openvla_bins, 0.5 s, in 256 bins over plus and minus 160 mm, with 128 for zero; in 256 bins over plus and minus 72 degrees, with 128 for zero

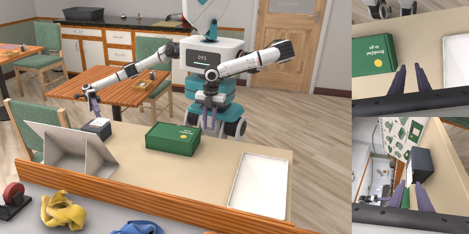R -437 -19 1727, 43 58 -70, -8 79 61, 30. L 154 44 1419, 1 89 45, 94 15 -31, 26. Base. Camera 845, -1 -89 -45

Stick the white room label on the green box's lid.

133 134 120 128 128 128 60 128 128 128 128 128 128 52 128 128 128
